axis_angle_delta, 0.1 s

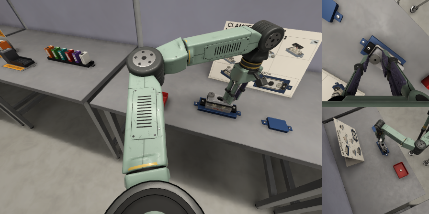R 637 -358 91, 0 0 -100, -20 98 0, 34. Camera 235 -8 497, 68 -7 -73, -11 -99 0

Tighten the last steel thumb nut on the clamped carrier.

rotation: 0.00 0.00 1.00 29.5
